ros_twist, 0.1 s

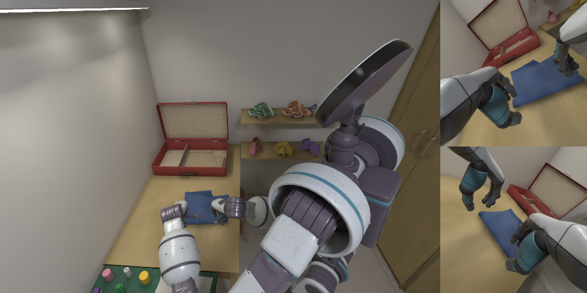R 435 158 128, 9 -3 -100, 96 -25 9, 41, tips 22 27 153, 30 89 155, 6 89 154. L 560 293 132, 7 -5 -100, -82 57 -8, 41, tips 21 -27 153, 30 -89 154, 6 -89 154. Base. Camera -102 600 1056, 62 -55 -56, -69 -72 -6

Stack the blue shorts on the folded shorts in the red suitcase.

right_twist: {linear: {x: 0.010, y: -0.011, z: -0.001}, angular: {x: 0.00, y: 0.00, z: 0.00}}
right_gripper: {position: 0.041}
right_thumb: {thumb_x: 0.000, thumb_y: 0.000, thumb_z: 0.000}
right_index: {index_x: 0.000, index_y: 0.000, index_z: 0.000}
right_middle: {middle_x: 0.000, middle_y: 0.000, middle_z: 0.000}
left_twist: {linear: {x: 0.011, y: -0.011, z: -0.002}, angular: {x: 0.00, y: 0.00, z: 0.00}}
left_gripper: {position: 0.042}
left_thumb: {thumb_x: 0.000, thumb_y: 0.000, thumb_z: 0.000}
left_index: {index_x: 0.000, index_y: 0.000, index_z: 0.000}
left_middle: {middle_x: 0.000, middle_y: 0.000, middle_z: 0.000}
cmd_vel: {linear: {x: 0.000, y: 0.000}, angular: {z: 0.00}}
